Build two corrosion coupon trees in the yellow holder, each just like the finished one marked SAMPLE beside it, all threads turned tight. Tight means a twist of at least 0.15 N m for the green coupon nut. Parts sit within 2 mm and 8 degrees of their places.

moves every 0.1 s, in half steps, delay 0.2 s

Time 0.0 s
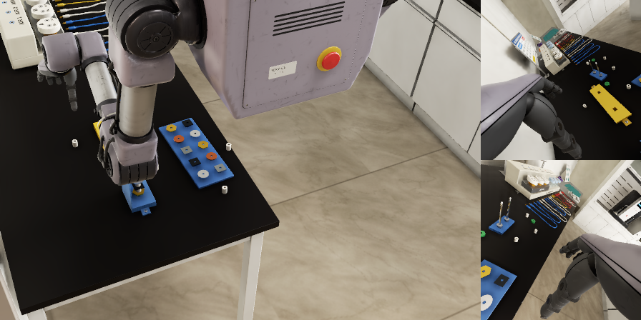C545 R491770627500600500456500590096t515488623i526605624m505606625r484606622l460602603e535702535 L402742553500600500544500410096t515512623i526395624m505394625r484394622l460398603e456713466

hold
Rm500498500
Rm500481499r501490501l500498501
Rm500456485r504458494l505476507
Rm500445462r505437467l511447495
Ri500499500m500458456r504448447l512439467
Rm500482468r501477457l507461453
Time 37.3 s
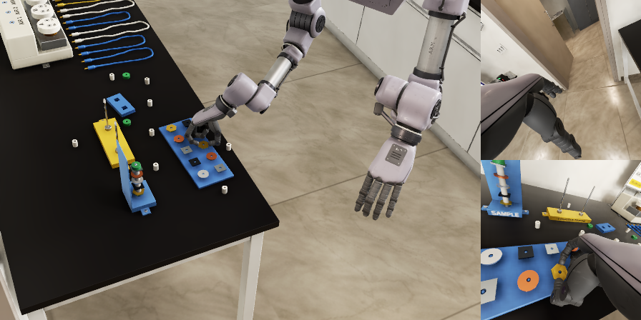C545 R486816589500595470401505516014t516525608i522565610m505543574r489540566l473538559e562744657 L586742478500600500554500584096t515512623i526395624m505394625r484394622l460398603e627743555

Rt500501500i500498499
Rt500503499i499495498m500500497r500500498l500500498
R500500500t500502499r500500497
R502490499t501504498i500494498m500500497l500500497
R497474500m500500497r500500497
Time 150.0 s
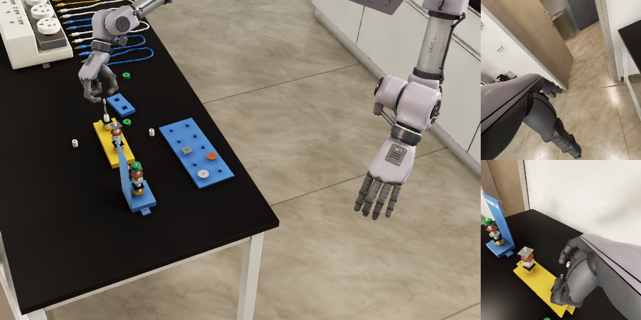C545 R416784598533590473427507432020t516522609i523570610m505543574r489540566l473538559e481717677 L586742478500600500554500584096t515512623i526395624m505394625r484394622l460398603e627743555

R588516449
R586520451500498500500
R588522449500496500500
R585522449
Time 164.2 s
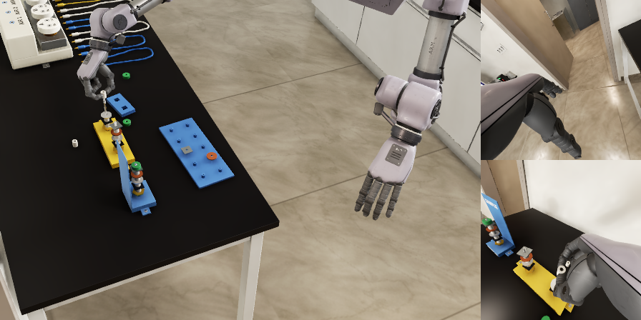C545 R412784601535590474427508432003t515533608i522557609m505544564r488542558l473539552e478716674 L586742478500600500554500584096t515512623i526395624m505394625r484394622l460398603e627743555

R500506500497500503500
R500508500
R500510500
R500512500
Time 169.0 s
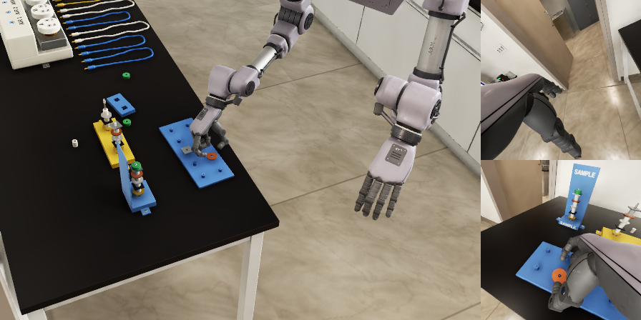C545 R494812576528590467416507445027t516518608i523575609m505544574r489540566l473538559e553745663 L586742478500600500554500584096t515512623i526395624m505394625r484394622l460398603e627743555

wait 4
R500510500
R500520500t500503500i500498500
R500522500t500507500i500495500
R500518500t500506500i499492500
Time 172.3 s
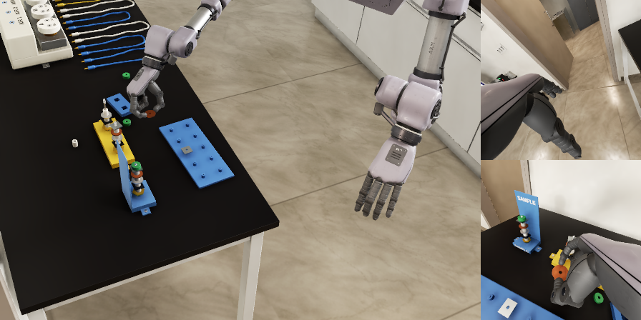C545 R442788592529590467417507445014t515525608i523565610m505544568r488541560l473539555e496725685 L586742478500600500554500584096t515512623i526395624m505394625r484394622l460398603e627743555

R407478529
R411482526
R425492522
R447502517t501502499
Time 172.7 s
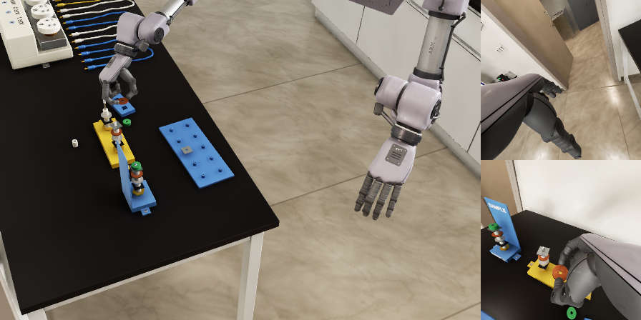C545 R421783598529590467417507445014t515525608i523565610m505544568r488541560l473539555e483716682 L586742478500600500554500584096t515512623i526395624m505394625r484394622l460398603e627743555

R474510509t501503499i500496498m500500499r500500499l500500499
R493516503
hold
R500504500t501502499
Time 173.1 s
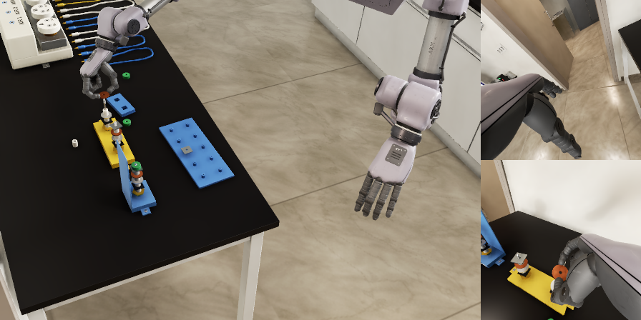C545 R411784601529590467417507445014t516525608i523565610m505544567r488541560l473539554e481716678 L586742478500600500554500584096t515512623i526395624m505394625r484394622l460398603e627743555

hold
Rt500502499m500500501r500500501
Rl500500501
R500502500
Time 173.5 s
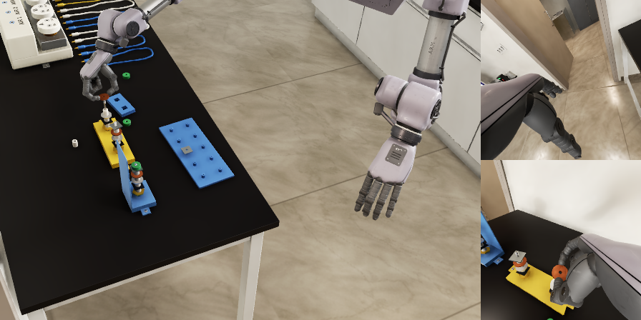C545 R411785601529590467416507445014t516525609i523565610m505544567r488541560l473539554e481717678 L586742478500600500554500584096t515512623i526395624m505394625r484394622l460398603e627743555

R500504500
R500506500
R500508500
R500510500
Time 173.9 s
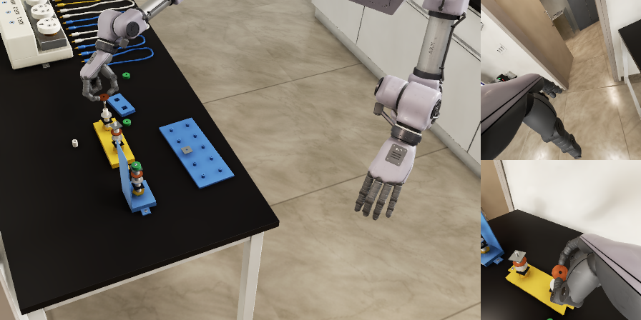C545 R411786601528590467416507445014t516525609i523565610m505544568r488541560l473539555e481717677 L586742478500600500554500584096t515512623i526395624m505394625r484394622l460398603e627743555

R500512500
R500518500
R500524500
R500522500
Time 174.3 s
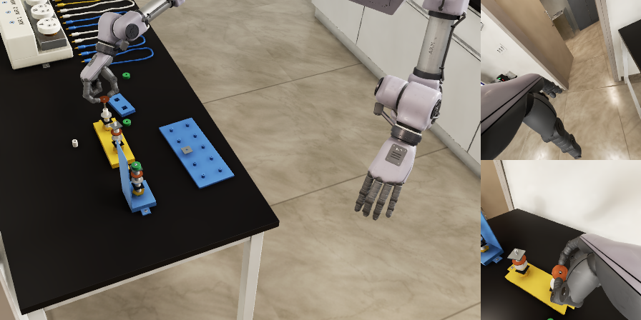C545 R411788601529590467417507445014t516525609i523565610m505544568r488541560l473539555e482719675 L586742478500600500554500584096t515512623i526395624m505394625r484394622l460398603e627743555

R500518500
R500520500
R500524500i500498499
R499520498t500501500i500499500
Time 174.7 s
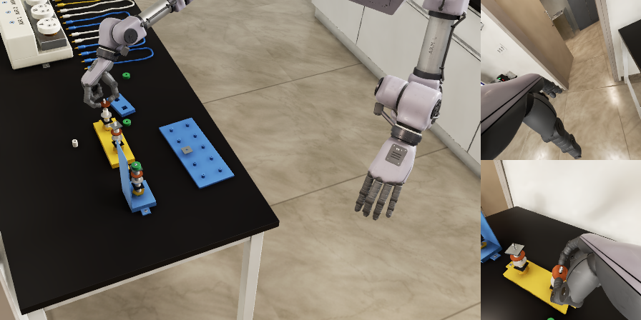C545 R411793601529590467416507445014t516525609i523565610m505544568r488541560l473539555e483722672 L586742478500600500554500584096t515512623i526395624m505394625r484394622l460398603e627743555

R500512500t500499500i500501500
R500504500
Rt500498500i500502500
Rt500497500i501505500m500500502r500499502l500499502
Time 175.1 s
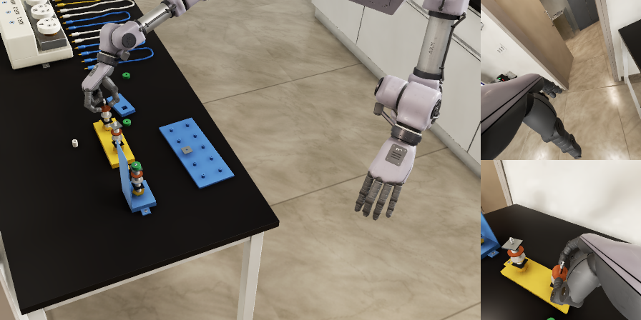C545 R411796601529590467416507445015t516525609i523565610m505544568r488541560l473539555e483723670 L586742478500600500554500584096t515512623i526395624m505394625r484394622l460398603e627743555

Rt500494500i501508500m500500504r500499504l500499503
Rt500493500i501508500m500500505r500499504l500499503
Rt500496500m500500504r500500503l500500502
Rr500500502l500500502
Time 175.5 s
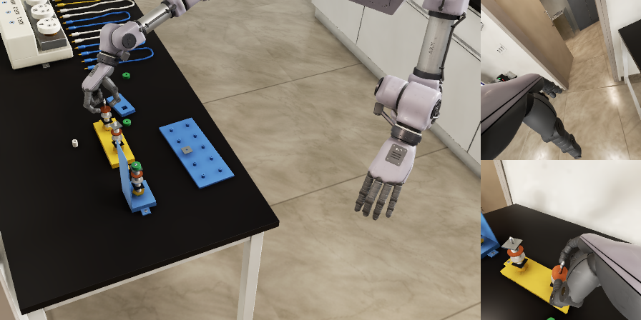C545 R411796601529590467416507445023t516520609i523572610m505544571r489540563l473538557e483723670 L586742478500600500554500584096t515512623i526395624m505394625r484394622l460398603e627743555

R500496500
R500476500m500500501
R500454500
R498444501
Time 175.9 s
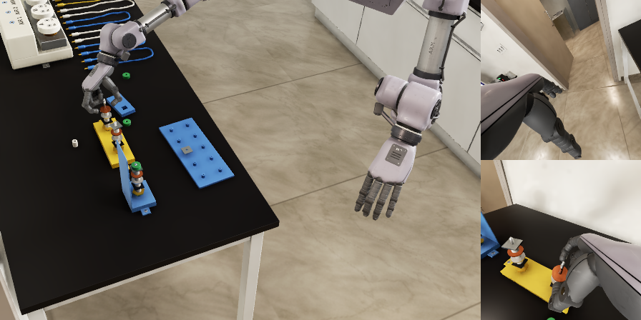C545 R411795601529590467416507445027t516517609i523575610m505544574r489540566l473538559e483722672 L586742478500600500554500584096t515512623i526395624m505394625r484394622l460398603e627743555

R500440500
R502440499
R502442499
R500466500
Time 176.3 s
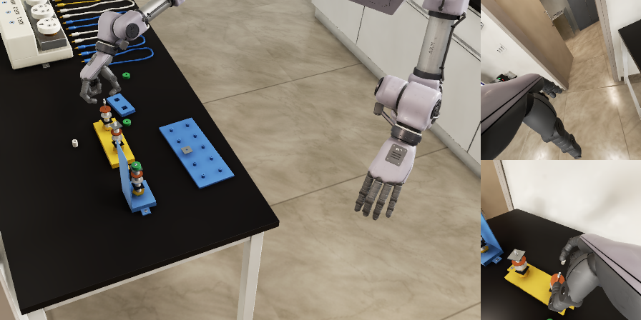C545 R411783601528590467416507446027t516517609i523575610m505544574r489540566l473538560e480714680 L586742478500600500554500584096t515512623i526395624m505394625r484394622l460398603e627743555

hold
hold
hold
B501499500
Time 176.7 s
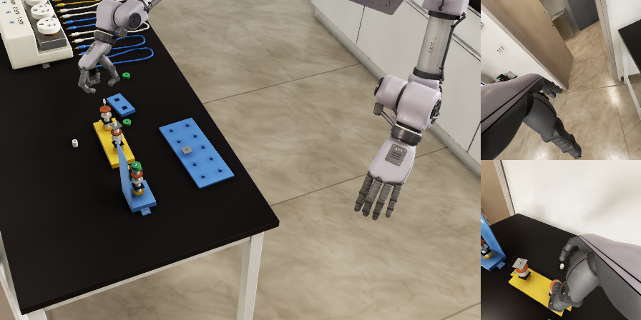C545 R411777601528590467416507446027t516517609i523575610m505544574r489540566l473538560e478711682 L586742478500600500554500584096t515512623i526395624m505394625r484394622l460398603e627743555

B506494500
B515483500
B525472500
B533463501
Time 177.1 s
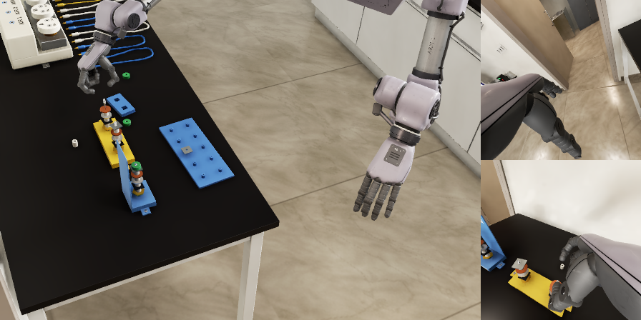C545 R408778601529590467416507446027t516517609i523575610m505544574r489540566l473538560e474711681 L583742477500600500554500584096t515512623i526395624m505394625r484394622l460398603e623743554

B537460501
B536460501
B531465500
R504502502 B524473500
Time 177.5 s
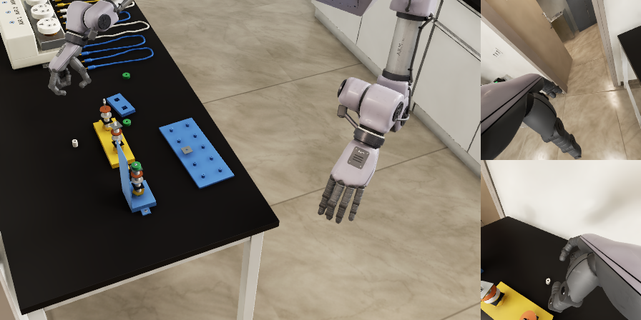C545 R385777596528590467417506445027t516517609i523575610m505544574r489540566l473538560e452711677 L560742473500600500554500584096t515512623i526395624m505394625r484394622l460398603e601743551

B514485500
hold
hold
hold
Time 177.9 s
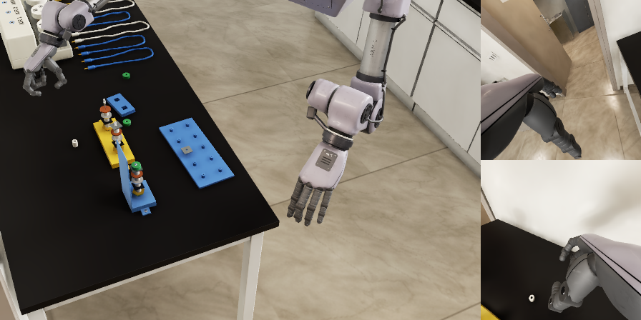C545 R374777594529590467417507445027t516517609i523575610m505544574r489540566l473538560e441711676 L550742471500600500554500584096t515512623i526395624m505394625r484394622l460398603e590743549

hold
hold
hold
R523532487502502499500t500503500i500498500
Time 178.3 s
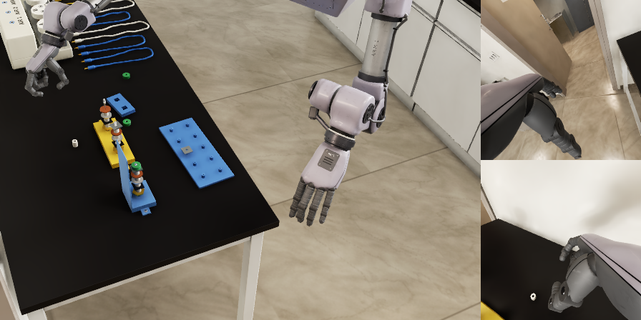C545 R375777595529590467417507445027t516517609i523575610m505544574r489540566l473538560e442711676 L550742472500600500554500584096t515512623i526395624m505394625r484394622l460398603e591743549

R543564473502506499500t500506500i500495500
R550586467500508497500t500506500
R544592472503508497500i500495500
R535596477503506497500i500496500
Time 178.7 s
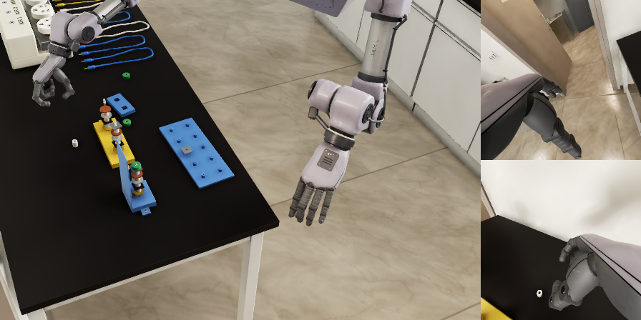C545 R383791590529590467415509449020t516523609i523571610m505544574r489540566l473538560e449722671 L551742472500600500554500584096t515512623i526395624m505394625r484394622l460398603e590743549

R532596479502506499500t500501500
R523582487502506499500t500501500
R511560494502504499500t500499499i500499499
R502540499t500502499i500496499m500500498r500500498l500500498
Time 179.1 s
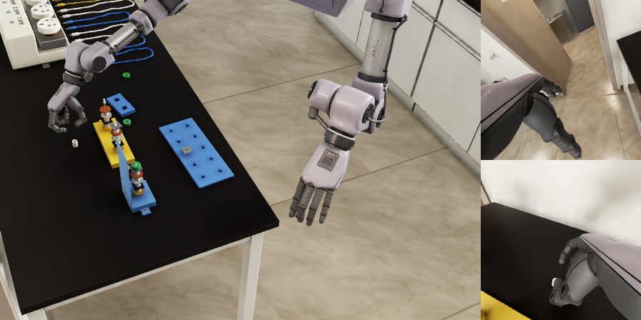C545 R389808586529590467413511452016t516524609i523567610m505544574r489540566l473538560e458734658 L551742472500600500554500584096t515512623i526395624m505394625r484394622l460398603e590743549

R500524500t500501500i500499500m500500499r500500501l500499500
R500512500t500501500i500499500r500499500l500500499
Ri500502501m500500501r500500501l500500501
hold
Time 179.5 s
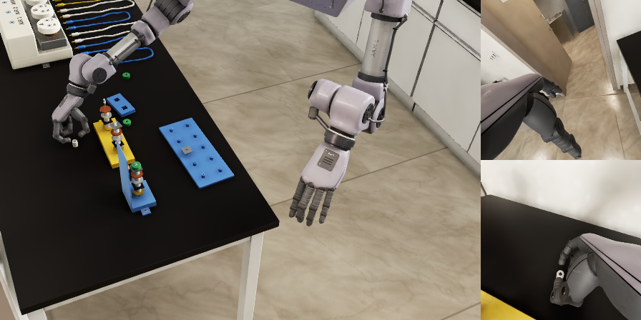C545 R389815586529590467413511453014t516525608i523566609m505544573r489540566l473537559e459735654 L550742472500600500554500584096t515512623i526395624m505394625r484394622l460398603e590743549

hold
Rt500501500
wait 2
R500512500
R500524500500502500500t500501501i500498500
R502526499t499505501i499495500
